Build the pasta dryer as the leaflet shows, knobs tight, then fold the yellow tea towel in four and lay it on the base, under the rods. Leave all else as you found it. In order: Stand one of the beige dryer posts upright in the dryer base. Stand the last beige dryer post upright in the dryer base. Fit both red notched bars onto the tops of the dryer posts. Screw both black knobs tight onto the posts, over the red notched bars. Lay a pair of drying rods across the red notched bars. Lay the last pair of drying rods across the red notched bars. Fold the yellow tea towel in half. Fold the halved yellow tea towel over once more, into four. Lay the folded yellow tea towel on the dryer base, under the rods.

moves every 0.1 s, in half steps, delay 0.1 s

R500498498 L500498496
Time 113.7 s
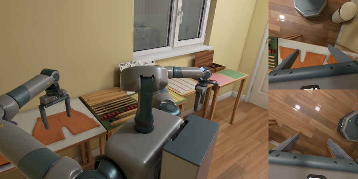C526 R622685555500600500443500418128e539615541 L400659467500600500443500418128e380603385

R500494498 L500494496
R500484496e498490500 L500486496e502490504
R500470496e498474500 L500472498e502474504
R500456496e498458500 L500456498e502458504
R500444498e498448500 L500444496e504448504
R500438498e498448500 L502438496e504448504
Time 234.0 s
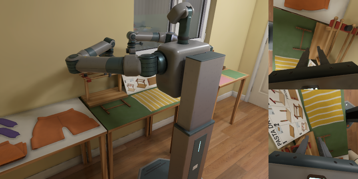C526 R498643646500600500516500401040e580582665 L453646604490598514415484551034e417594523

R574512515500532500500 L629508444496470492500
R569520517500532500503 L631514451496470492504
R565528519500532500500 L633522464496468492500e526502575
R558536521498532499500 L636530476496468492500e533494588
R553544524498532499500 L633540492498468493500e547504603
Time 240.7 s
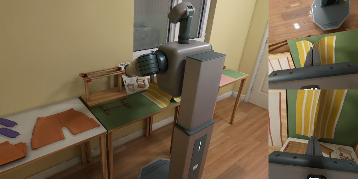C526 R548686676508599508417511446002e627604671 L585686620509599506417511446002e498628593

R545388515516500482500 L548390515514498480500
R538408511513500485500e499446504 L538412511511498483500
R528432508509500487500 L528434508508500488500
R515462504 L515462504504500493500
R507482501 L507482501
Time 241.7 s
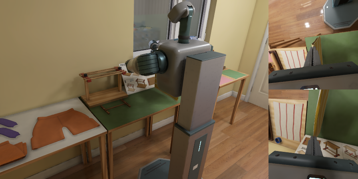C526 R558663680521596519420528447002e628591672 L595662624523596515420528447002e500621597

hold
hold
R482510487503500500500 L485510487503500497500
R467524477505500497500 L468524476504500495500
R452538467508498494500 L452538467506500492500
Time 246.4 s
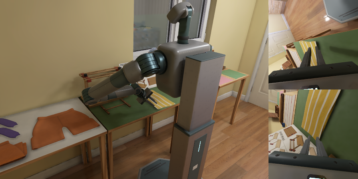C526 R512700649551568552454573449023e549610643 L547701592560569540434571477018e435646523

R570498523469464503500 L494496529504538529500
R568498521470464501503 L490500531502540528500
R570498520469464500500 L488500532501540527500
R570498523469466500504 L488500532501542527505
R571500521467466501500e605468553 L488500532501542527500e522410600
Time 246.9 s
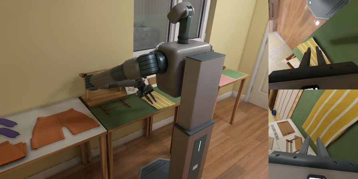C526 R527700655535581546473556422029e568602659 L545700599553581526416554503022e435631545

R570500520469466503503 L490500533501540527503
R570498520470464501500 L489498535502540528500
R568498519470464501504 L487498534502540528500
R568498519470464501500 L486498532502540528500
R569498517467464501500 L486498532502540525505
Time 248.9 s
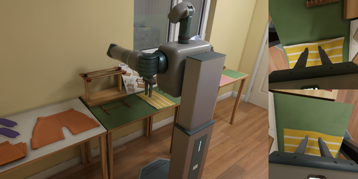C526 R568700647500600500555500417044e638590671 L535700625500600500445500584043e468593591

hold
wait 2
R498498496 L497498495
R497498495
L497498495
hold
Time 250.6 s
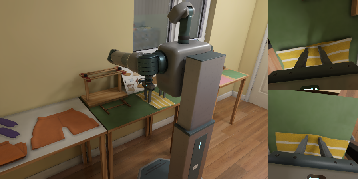C526 R569713647500600500553500415044e636598671 L534713625500600500447500585043e469603590

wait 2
L500502497
R500504497500500500492 L500502497500500500492
R498502496 L498502496
R495502496 L494504495500500500492
R492502494 L492504494
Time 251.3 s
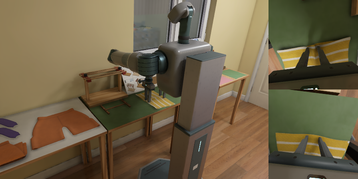C526 R569713647500600500553500415044e635598671 L534713625500600500447500585035e469603590

R491502492 L489504491500500500492
R491502492 L489504491
R491502492500500500492 L489504491499500502492
R494502492 L491504492
R497502495500500500492 L492502494499500502495
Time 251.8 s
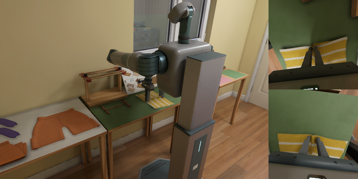C526 R568713646500600500553500415028e634598671 L533713624501600500448500585011e468603589

R498484496502500501500 L494484495502500501500
R497456497502500501492 L494458495502500501497e492464501
R489422501508500506500 L488422498509498505500e484432500
R479394503517498511495 L480394499517498511500
R468382504527498518500 L470382501525496516500
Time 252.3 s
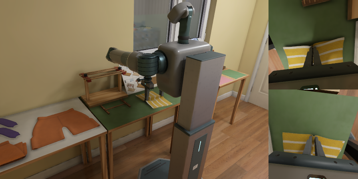C526 R567707646499600501553502415012e635595671 L531707624499600502448498585003e466597589

R458378506534498521497 L461378503533496523500
R454382508536498523500e495456503 L456384505536496523500
R454390508536496523500e483460501 L456390505536498523500
R461408506531496519500e482468503 L463408503530498520500
R471430504524498515500e483476501 L472430502524498515500
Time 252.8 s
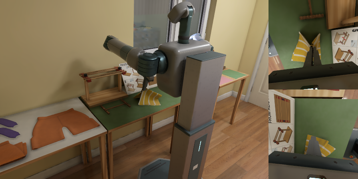C526 R559682648484596524552529420000e637585671 L524682625485596524448472580003e463576587

R482456503513500509500e493484502 L484456500515498510500
L493478499
hold
hold
hold
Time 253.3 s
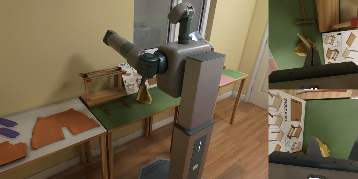C526 R555673649477591534550541424000e635582672 L520673625478591534449459576003e463569586

hold
hold
R500498494
hold
hold
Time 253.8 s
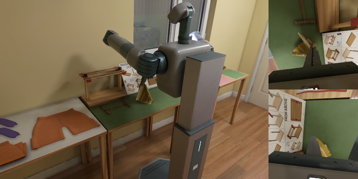C526 R555673648477591534551541424000e634582672 L520673625478591534449459576003e463569586

hold
hold
hold
hold
hold
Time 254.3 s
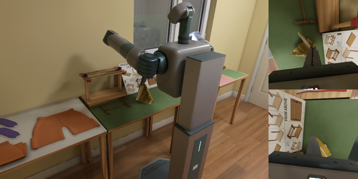C526 R555673648477591534551541424000e634582672 L520673625478591534449459576003e463569586

hold
hold
hold
hold
hold
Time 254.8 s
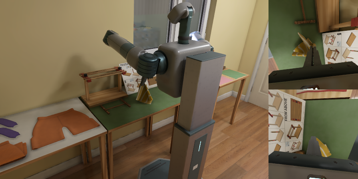C526 R555673648477591534551541424000e634582672 L520673625478591534449459576003e463569586

hold
R497522503504504508511
R492548509507510516528
R491582516511516528500
R489596519511522536513
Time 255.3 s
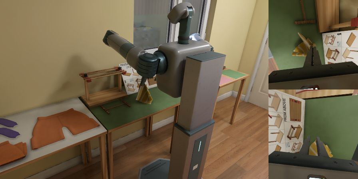C526 R554678649474589536546545423028e635586672 L520673625478591534449459576003e463569586

R490596512512524542500
R492584501511524543504e536618473
R496562483506524545500
R499542467504522545500
R503524453500520547500
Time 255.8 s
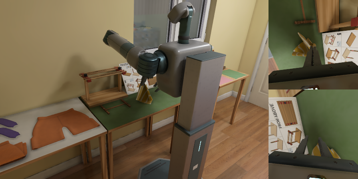C526 R552696651456576548516559421044e642611667 L520673625478591534449459576003e463569587

R504512443498520546500
R506504440495520546500
R506500437495520546500e529578456
R506498437495520546500e523576454
R506498437497518547500e517576452
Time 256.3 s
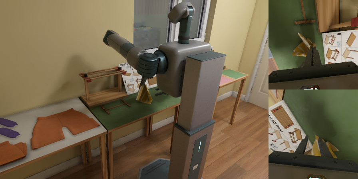C526 R553699639441560554484557420044e651630658 L520673625478591534449459576003e463569587

R508500438498520546500
R508500438496520544500
R508498438494520544500
R505498439492520543500
R498500438486522541500e487572444
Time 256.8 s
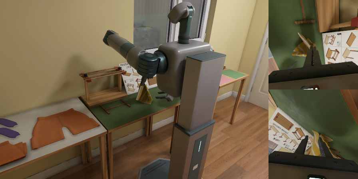C526 R555699627434543562457546422044e653647646 L520673625478591534449459576003e463569586

R488500440479524534500
R474500444471524525500
R463500450463522516500
R459500455460518510500e451542474
R461498459461516506500e450534481
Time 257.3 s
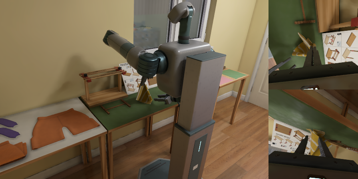C526 R551700614436540566435517426044e648662635 L520673625478591534449459576003e463569587

R469498466469512505500e458526485
R477498475477510502500
R486500486487506502500
hold
hold
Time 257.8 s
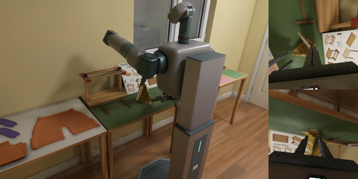C526 R545700609440550562428501430044e640668631 L520673625478591534449459576003e463569587

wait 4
R500498500
hold
hold
hold
R487494512
R474490525
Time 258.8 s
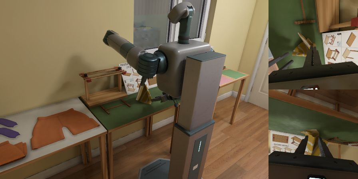C526 R545700609440550562428501430044e640668631 L520673625478591534449459576003e463569587

R462490536
R460494534e474482528
R464500533
R471504528
R481504516
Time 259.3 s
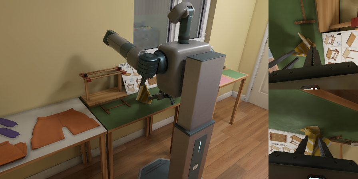C526 R539699616440550562428501430044e636665636 L520673625478591534449459576003e463569587

R490502505
hold
hold
R500498497500500500492
hold
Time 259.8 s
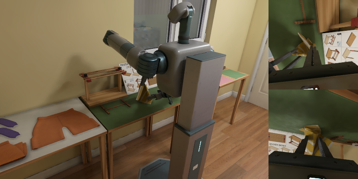C526 R536699619440550562428501430044e635664637 L520673625478591534449459576003e463569587

R500498497500500500492
hold
R501498498500500500492
hold
R500498497500500500492
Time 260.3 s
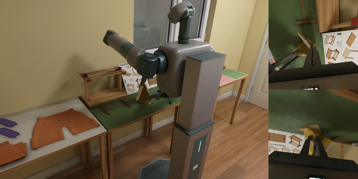C526 R536699619440550562428501430023e635664637 L520673625478591534449459576003e463569587

hold
R500498497500500500494
hold
R500498497500500500497
hold
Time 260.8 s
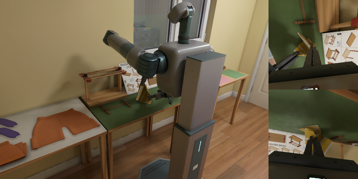C526 R536699619440550562428501430004e636664637 L520673625478591534449459576003e463569587

R498500499500500500497
hold
hold
R500498497
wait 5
R501498496
hold
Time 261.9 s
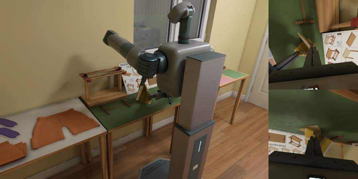C526 R536700619440551562428501430004e636664637 L520673625478591534449459576003e463569587

hold
hold
R499494504504496493500 L495498496502500501500
R499490510510490485500 L491496498
R499486517515484476500e483468538 L487496497503500503500
R500484521517480470500 L484496497503500503500
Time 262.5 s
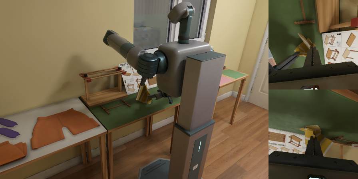C526 R536699619440551562430504429004e635664638 L520673625477591534450459576003e463569586

R501482524519476466500 L483496496505500504500
R499482526518476463500 L480496496506500502500
R499480526520476464500 L475494495507500504500
R499480526520476464500e474450546 L473494495507500504500
R498480530520476464500e473444548 L470494495506500505500
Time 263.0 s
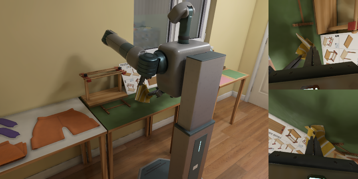C526 R536696625443557559447530421004e631655647 L516672625476590537450456575003e461569585

R496480533519476466500e473440548 L471494494506500505500
R492478538517476465500 L468494494508500506500
R488474539517476465500 L470494493509500505500
R485470540515474463500 L471494494509500505500
R483466535514474465500 L474494494507500504500
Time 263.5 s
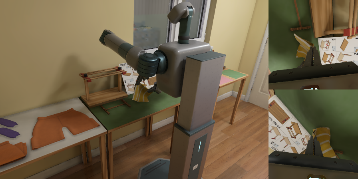C526 R535691632448563558472551419004e626643656 L509672624472587542452450572003e458568582

R483460533513472464500 L475496495506500505500e491496492
R482456527510472464500 L477496493506498505500e488494492
R483452523508472462500 L480496493
R487452515508472462500e460412534 L482496493505500504500
R491450511508472462500e460410532 L484496494505500504500
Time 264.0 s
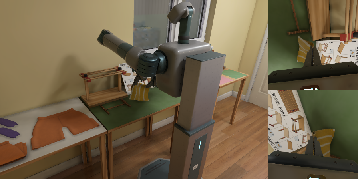C526 R531683640455571554504562421004e619626665 L504671624470584545454445570003e455568580

R495450506507472464500 L485496496505500504500
R497452503506474465500 L488496495
R500458500506476468500 L490496497504500501500
R499466502506482474500 L493496496504500501500
R497474503506486481500 L493498496
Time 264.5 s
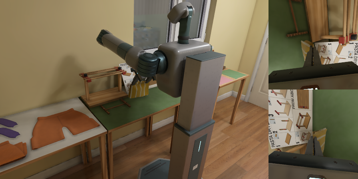C526 R530674642464579549536560429004e611609670 L501671623468582547455443568003e454568579

R497484503 L495498496
R500492500501496496500
R501496498
hold
hold
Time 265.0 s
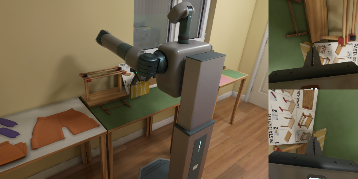C526 R530670643468581549545558432004e608604671 L500670623468581548455442568003e453568579

hold
hold
hold
hold
hold
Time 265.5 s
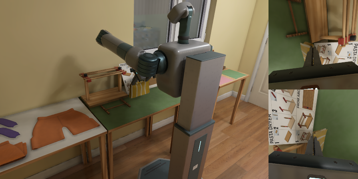C526 R530670643468581549545558432004e608604671 L500670623468581548455442568003e453568579

hold
hold
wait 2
R475496486506500502500 L475496486506500505500
R448494474512500508500 L448494474513500509500
R413492460521500512500e381526473 L413490460522502514500e439528445
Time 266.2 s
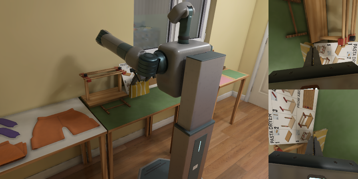C526 R528670642467580550544560433004e607604671 L498670622467580550456440567003e453568578

R391490452527500518500e359532459 L391490452527502518500e404564413
R374490451533500520500e348534447 L376490455530500520500e384594380
R371490454534500521500e353532438 L371490461533500523500e381618356
R369490462537500524500 L369492465537500524500
R371494469538498527500 L374494466539500525500e406620323
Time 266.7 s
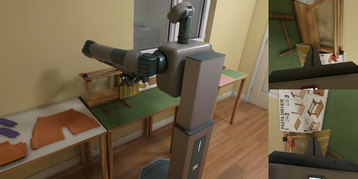C526 R504669633458563565535577447004e578611662 L474669614458564565465423553003e433581559

R373496476538498527500 L376494473540500527500e423624309
R377496484539498528500 L376496482539498528500e442624306
R379498494540498527500 L377496493542500528500e466604321
R385500505540498526500 L381498504544500529500e484582358
R396502524539498525500 L390500522544502529500e497560408
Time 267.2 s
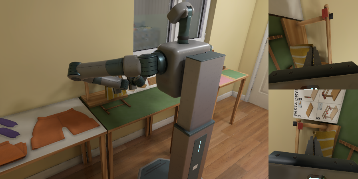C526 R476668629449533579518594473004e554616645 L447668610448535578480406528003e418605522

R403504541538498527500 L401502539541502529500
R410506563538498527500e482552456 L411504561539502528500
R416508578539498525500e505578463 L418508578538500527500
R424510590534498521500e519586469 L424508590534500521500
R430512598528498516500e512570468 L427508598527500518500
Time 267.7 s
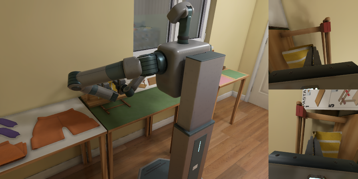C526 R457669638446503584501600498004e545625633 L427669618445502584499400502003e419617512

R434512602519498511500e499542470 L432506602519500511500
R437510602510498506500e486520470 L433506603510500506500
R440508599e478508471 L439506600
R445508595e478506468 L442504595
R458508580e479508469 L454502579
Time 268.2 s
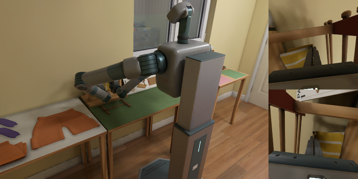C526 R440672660446485583492599512004e544634626 L410672641446485583509401488003e424623526

R469506561e482508469 L468500559501500498500
R486502535e486508480 L483498535
R496500517500500500500e492504485
L500496506
hold
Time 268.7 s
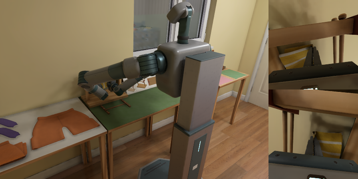C526 R434674670445486583493599512004e541635622 L404673650446486583508401488003e427624534

hold
hold
hold
hold
R507496501 L506494502
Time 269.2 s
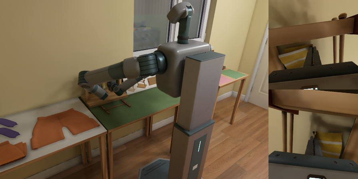C526 R434674670445486583493599512004e541635621 L404673651446486583508401488003e427624534

R509494502
hold
hold
hold
hold
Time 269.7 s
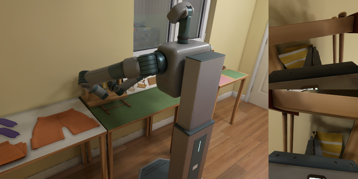C526 R435673671445486583493599512004e542634622 L405673651446486583508401488003e427624535

hold
hold
hold
hold
hold
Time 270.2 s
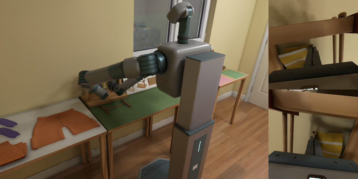C526 R435673671446486583493599512004e542634622 L405673651446486583508401488003e427624535

hold
hold
hold
hold
hold
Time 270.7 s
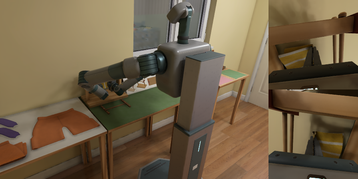C526 R435673671445486583493599512004e542634622 L405673651446486583508401488003e427624535

hold
R506508492 L506508492
R511518483 L510518485499500502500
R522520468 L520522470497500500500
R533516455498502499500 L528518458
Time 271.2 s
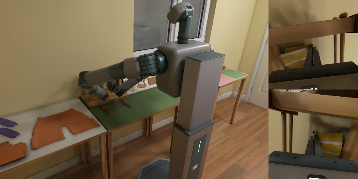C526 R435675670445486583493599512004e542635622 L405674650446486583508401488003e427625534

R542516441493502496500 L538516446495500496500e491502471
R546522434488500492500 L546520437491500495500e487496466
R548536431479500488500 L548532431482500487500e481486460
R550552429472500481500 L549550426473500482500
R550564429464500477500e523506522 L549562426466500479500
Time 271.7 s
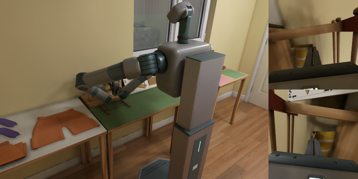C526 R444681656445497584498600503004e546636626 L414681637445495584503400496003e425624527

R547566430463500476500e521506518 L551568428461500475500
R543562437461500475500e517504517 L546566434460500473500
R539558444461500475500e515502516 L542560441460500473500
R535552453460500473500 L534552450460500473500
R529546459460500473500 L531548458460500473500
